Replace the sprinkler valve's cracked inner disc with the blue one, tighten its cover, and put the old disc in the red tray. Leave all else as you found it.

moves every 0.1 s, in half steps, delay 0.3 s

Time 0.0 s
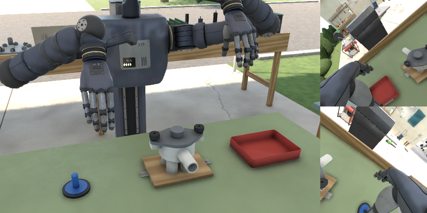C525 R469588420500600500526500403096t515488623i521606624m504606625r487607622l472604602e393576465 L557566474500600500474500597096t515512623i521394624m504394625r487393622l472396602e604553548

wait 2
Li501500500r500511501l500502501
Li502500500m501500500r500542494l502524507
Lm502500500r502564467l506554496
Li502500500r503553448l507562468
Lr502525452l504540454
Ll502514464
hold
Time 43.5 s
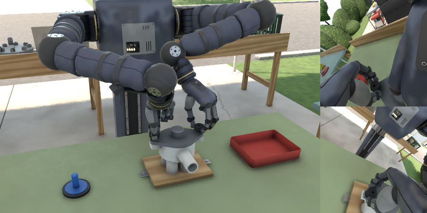C525 R499608433500600500497500600020t515528624i524563625m506564624r490543556l478542551e435554444 L531608444500600500417500556021t516472624i523436625m505437625r489457556l478458551e579537492

hold
R498500498498502500500t502515496i498492498m500494498 L498500500502504500500t500486496i499508497m500507497
R498500498498510500500t500501500i500499500m500499500 L498500500502510500500t500499500i500501500m500501500
R498500498500538500500t500499500i500501500m500501500e467496495 L500498500500538500500t500501500i500499500m500499500
R500500498500570500500t500497500i500502500m500502500 L500500500500570500500t500503500i499498500m500497500e547488541
R500500498500592500500t501497500i500504500m500503500 L498500500500592502500t500503500i499497500m500496500
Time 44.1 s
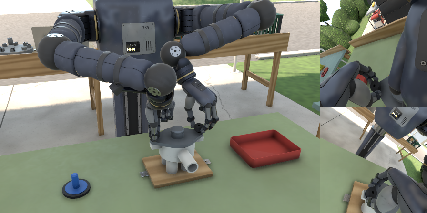C525 R499608433500600500499500600021t515528624i524564626m506564625r490543556l478542551e435554444 L531608444500600500418500558021t516472624i524436625m505436625r489457556l478458551e579537492

R500500500500604498500t501496500i500505500m500504500r500499502l500499501 L498498500500604502500t500503500i500496500m500496500e570498570
R500500500500608498500i499505499m500504499r500498504l500498504 L500500502500606500500i500497500
R500498500500604498500t500499500i499502499m500502500r500496505l501497504e409476515 L500500502498602500500m500498500r500501502l500501501e551500565
R500498502502590498500r500498506l501499505 L502500502498588502500t499500500r500501504l500502504e530486548
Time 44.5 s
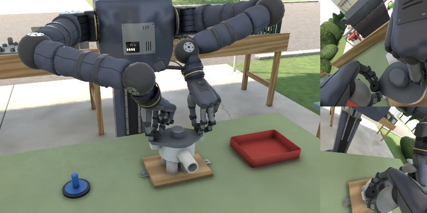C525 R499609433499600500551501586028t515525624i525568626m506568625r490543556l478542551e422553443 L531608444500600501461499592028t516475624i523432625m505433625r489457556l478458551e588535500

R500496502501574496500r500499503e456458513 L502498500500572502500m501499500r501503504l501503504
R500500500500564498500r500499503l500500502 L502498498500564502500r500501506l501502505
R500500500500562500500r500500502l500500502e487446510 L502500498500560500500r500501503l501500503
R500500500500560500500r500500502 L502500498498558500500r500500503l500500503
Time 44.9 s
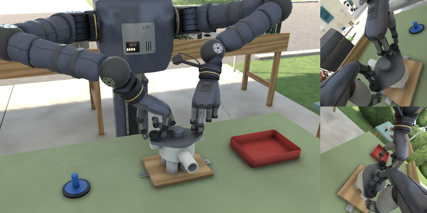C525 R499608433499600500595501530032t515523624i524571625m506571625r490540562l479539556e404549446 L531608445500600501531499595032t516477624i523430625m505430625r490459558l478459553e599534513

R500498502500558500500r500500502l500500502 L502500500498560500500r500500502l500500503e512552502
R501500504500558500500r500500502e509464507 L502500500500560500500r500500502l500500502
R500500502500562500500e506490501 L502500502500562500500r500500502l501500502
R500500498500564500500r500501501l501500501 L498500500500566502500r500500502
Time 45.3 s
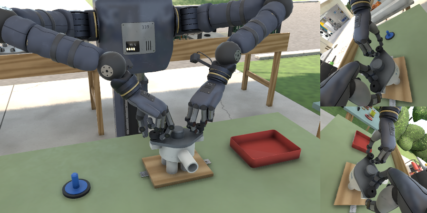C525 R498609433499600500599500485032t515523624i524571625m506571625r490540564l478539558e400537448 L531608444500600500570500572032t515477624i523430625m506430625r490460563l478461557e600534515

R500498498500566498500 L496500501500566500500
R502500500500576498500 L498500500500574500500
R502500500500592500500e563498486 L500500500500592500500e454526443
R502500500500604500500 L502502500500604500500
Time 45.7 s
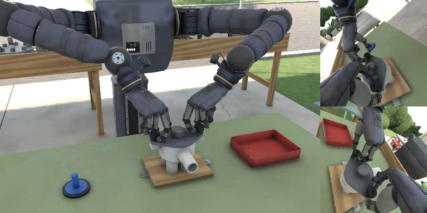C525 R498608433499600500581501442032t515523624i524571625m506571625r490540566l479539559e402533449 L531608444500600501595500531032t515477624i523430625m506430625r490460565l479461560e601546513

R502498498500610500500e600498490 L500502500500608500500e429510426
R500500500500602500500 L498500500500602500500
R500498500500586502500 L500498500500586498500
R498500502500560502500e557506501 L500500500500560498500
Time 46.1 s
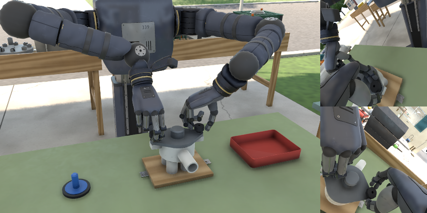C525 R499608433501600500524500403032t515523624i524571625m506571625r490540566l479539560e414534446 L531608444500600500593501462032t515477624i523430625m506430625r490460566l479461560e592552501

R500500502500528502500 L500500500500528498500
R500500502
hold
hold
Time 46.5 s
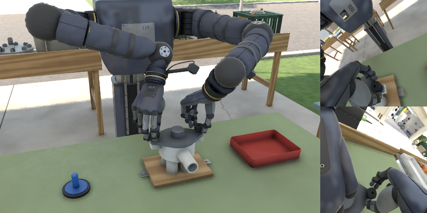C525 R499608433500600500469500405032t515523624i524571625m506571625r490540566l479539560e430535445 L531608444499600500559501419032t515477624i523430625m506430625r490460566l479461560e579553490

Rt500505500i500496500m500495500 Lt500496500i500505500m500505500
R500500500500498500500 L500502500500496500500
R500500500500496500500m500495500 L500502500500494500500i500505500m500505500
R500500500500494500500t500499500i500496500m500495500 L500500502500494500500t500502500i500505500m500505500
R500500500500490500500m500495500 L500500500500492500500i500505500m500501500
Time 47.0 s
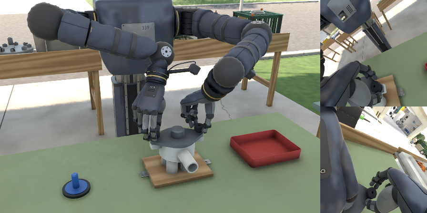C525 R499608433500600500468500405031t515524624i524570625m506570625r490540566l479539560e431535445 L531608444500600500558500419030t515476624i523431625m506431625r490460566l479461560e578553490

R500500500500482500500i500496500m500499500 L500500500500484500500i500506500e511496506
R500500500500458500500t501508499i500499500m500498499r500500499 L502500500500458500500t501490498i500505498m500505498r500500499l500500499
R500500500500430500500t501519495i499494498m500493496r500500497l500500498e439492502 L502500500500430500500t502479495i499509496m500510496r500500497l500500497e551496540
R500500502500410500500t502526492i498490497m499489495 L502500500500410500500t503471491i498513494m499514494
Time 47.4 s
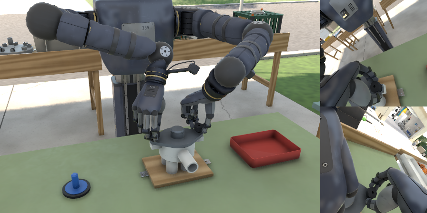C525 R499608433500600500473500404025t515525625i524566625m506564626r490540566l479539560e430535445 L531608444500600500562500422025t515476624i523436626m506436626r490460566l479461560e579553490

R500500500502400500500t502527491i498489496m499488495r500500497l500500497e408498509 L500500500500398500500r500500497l501500497e572490567
R500500500502398498500t502526491i498488496m499487495r500500497 L500500500498394500500i497514495m499515494r500500497l501499497
R500500500500400498500m500488495l501500498e430492516 L500500500498398500500m500514494e553472566
R500500500500414500500t501526491r500500497l501501498 L500498500500414502500r500500497l500500498
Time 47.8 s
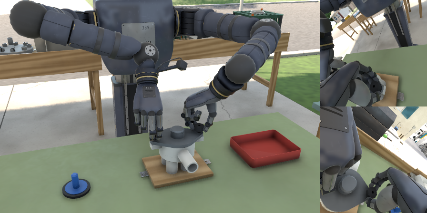C525 R499609433499600500521500402021t516528624i524564625m506563625r490540564l479539558e418534446 L531608444500600501591500458021t514473624i524438625m506436625r490460563l479461557e589552498

R500500500500432500500r500500497l501501498e477484510 L502500500500432502500r500499497l500500498e518458534
R500500500502440500500 L502500500500440500500
R498500498500442500500t500526491r499500497l500500498 L502500500498442498500r500499498l500499498
R500500498500444498500e485538494 L502500500500442498500e496446511
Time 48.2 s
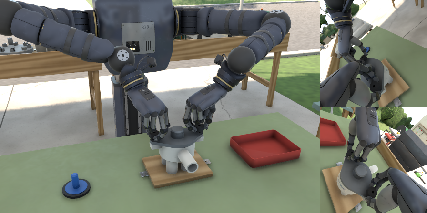C525 R499608433499600500581501441020t516529624i523565625m505563625r491540561l479540556e403532448 L531608444500600501595500530020t514473624i524438625m506437625r490460560l479460555e600547511

R500500498500444500500t500525491r500501498l500500498e486564490 L502500502500442500500
R500500498500442500500 L500500502500444500500r500499499l500499499e496480503
R500500500500438500500 L500500502500440500500
R500500500500432500500t499525491r499501499l500501499 L502500502500432500500
